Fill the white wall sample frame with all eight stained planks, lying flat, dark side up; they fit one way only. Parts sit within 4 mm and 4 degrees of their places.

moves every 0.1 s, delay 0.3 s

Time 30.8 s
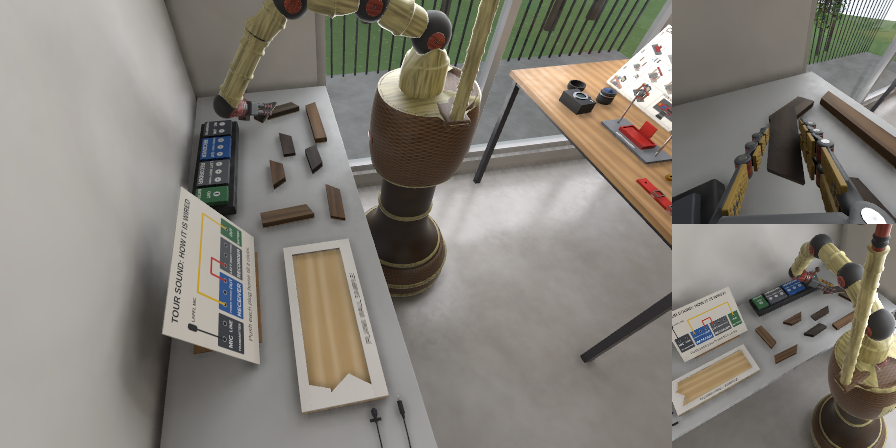C550 R426714583529555579595495469047e472595536

R531497453499517500500
R531497453499518500500
R531496453499519499500
R531497452500519499500
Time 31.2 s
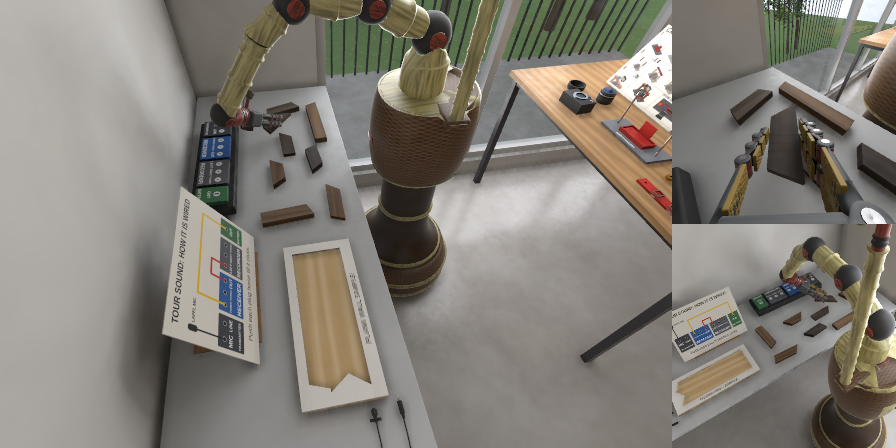C550 R441713559549554568583494445047e474595526

R530498452500519500500
R529499451499519500500
R528498451499520499500
R526498450499521499500
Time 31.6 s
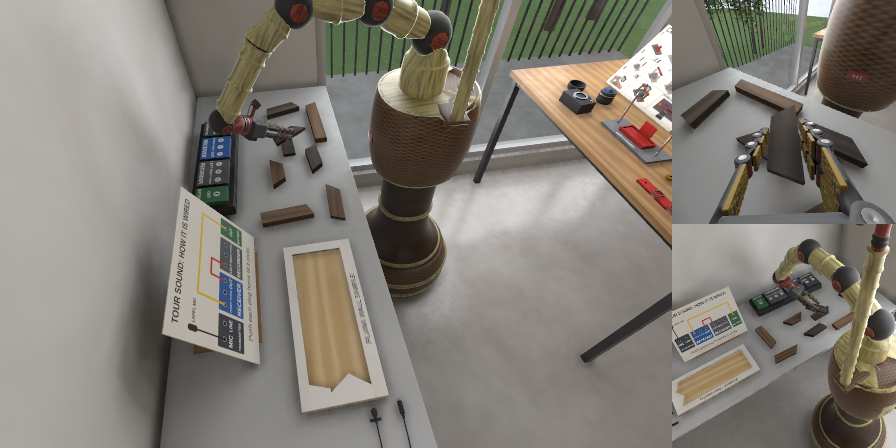C550 R453712538565555553566495425047e476595519

R525499450499521499500
R524499449499520500500
R522499449499520500500
R520499448499521500500
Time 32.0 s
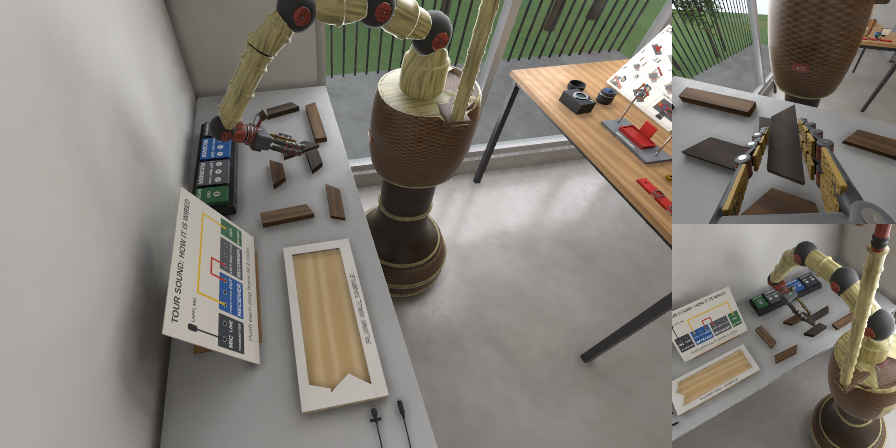C550 R464712516577555533542494410047e477595515

R519499448499521500500
R517499447499520500500
R516499446499520500500
R515500446499521499500
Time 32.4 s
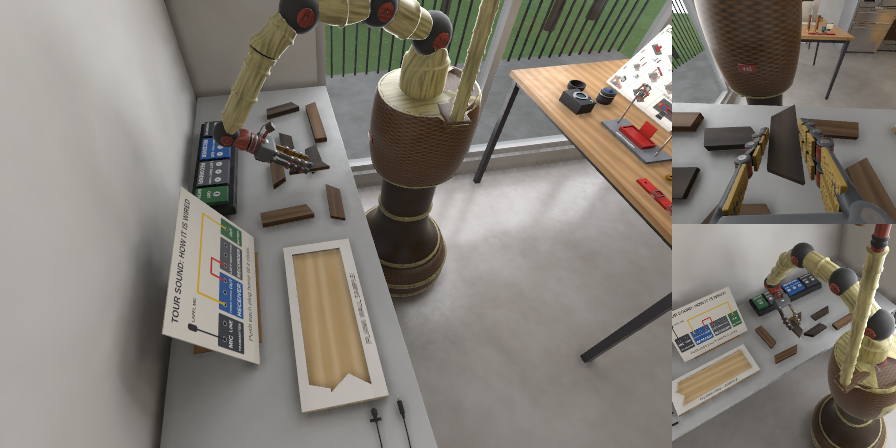C550 R473712493583555509515494401047e480593511

R513500445499520500500
R512499445499519500500
R511499445500519500500
R511500446500519500500
